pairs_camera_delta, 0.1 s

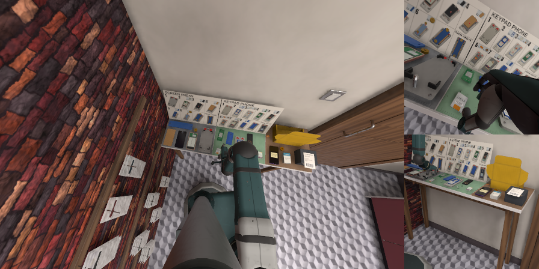R 141 135 1058, -19 13 97, 34 -92 19, 29, tips 17 16 107, 16 77 107, 6 44 74. Base. Head 85 69. Camera 1077, 0 -36 -93

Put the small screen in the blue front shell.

position x=-10 y=-8 z=+19 rotation rx=+0.0 ry=-0.8 rz=-0.4 grip=+1 thumb thumb_x=+0 thumb_y=+0 thumb_z=+0 index index_x=+0 index_y=+1 index_z=+1 middle middle_x=+0 middle_y=+0 middle_z=+0 | base forward=+0 left=+0 turn_left=+0.0 | head pan=-0.1 tilt=+0.0
